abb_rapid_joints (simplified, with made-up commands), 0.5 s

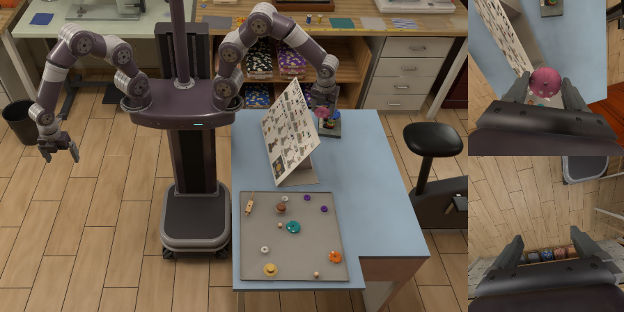R joints 43 14 25 103 0 38 -43, 322 -432 248, 0 0 -100, 0 100 0, 94. L joints 71 8 17 100 -11 50 -91, 156 557 345, -11 13 -99, 46 89 7, 63. Torso joints 803. Base. Camera 1305 183 1374, -66 2 -75, 1 100 1
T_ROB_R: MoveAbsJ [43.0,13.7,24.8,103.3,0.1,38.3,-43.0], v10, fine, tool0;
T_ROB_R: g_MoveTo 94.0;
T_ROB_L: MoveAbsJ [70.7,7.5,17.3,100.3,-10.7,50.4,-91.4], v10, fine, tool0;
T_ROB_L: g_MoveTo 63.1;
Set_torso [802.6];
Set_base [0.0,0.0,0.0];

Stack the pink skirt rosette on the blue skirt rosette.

T_ROB_R: MoveAbsJ [42.9,13.6,24.8,103.4,0.0,38.3,-42.9], v10, fine, tool0;
T_ROB_L: MoveAbsJ [86.2,17.6,19.1,94.1,-12.6,43.8,-103.8], v300, fine, tool0;
T_ROB_L: g_MoveTo 53.3;
Set_base [0.2,0.1,0.0];
